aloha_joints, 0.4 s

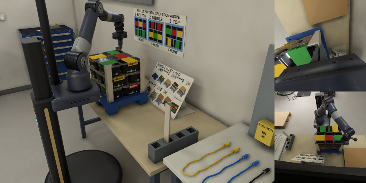R joints -37 46 57 0 77 122, 508 343 370, 0 0 -100, 100 9 0, 3. Torso joints 588. Base. Camera -231 -1309 841, 43 79 -44, 88 -48 -2
[-0.654, 0.802, 0.993, -0.003, 1.343, 2.137, 0.03, 0.588, 0.000, 0.000, 0.000]

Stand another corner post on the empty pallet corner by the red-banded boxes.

[-0.653, 0.807, 1.002, -0.002, 1.329, 2.136, 0.00, 0.588, 0.000, 0.000, 0.000]
